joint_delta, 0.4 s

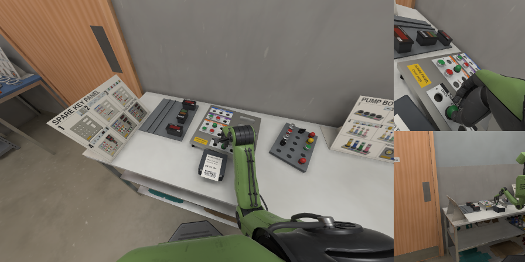R joints 12 5 125 -100 8, 491 -187 99, 0 0 -100, 99 -13 0, 15, tips 15 32 124, 24 63 125, 6 62 125, -10 40 63. Torso joints 751. Base. Camera 127 -8 642, 64 -7 -76, -10 -99 0

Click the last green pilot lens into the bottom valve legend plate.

R508499501487499490t500504500i500494500m501495500r500500503
